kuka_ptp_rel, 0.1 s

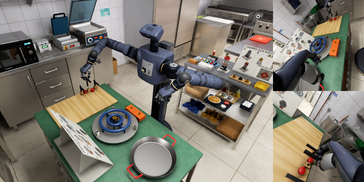R joints 120 78 -116 119 -110 62 -133, 506 -344 1019, 1 0 -100, 100 0 1, 5, tips 15 37 124, 23 57 125, 6 57 125, -10 41 56, -22 42 51. L joints 86 106 -62 128 119 -74 -20, 334 357 1099, 0 0 -100, -71 71 0, 36, tips 14 -21 124, 24 -72 125, 7 -72 125, -10 -40 65, -21 -39 59. Torso joints 676. Base. Camera 1073 871 1819, -56 -58 -59, -73 68 2

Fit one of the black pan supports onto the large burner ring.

R: PTP_REL {A1 -0.43, A2 -1.99, A3 0.34, A4 1.07, A5 -1.30, A6 1.07, A7 4.25}
R: GRIP(0.0)
R: SET_ring({ring_x 0.4, ring_y 1.7, ring_z -0.6})
L: PTP_REL {A1 -0.04, A2 0.00, A3 -0.10, A4 -0.13, A5 0.00, A6 0.04, A7 -0.16}
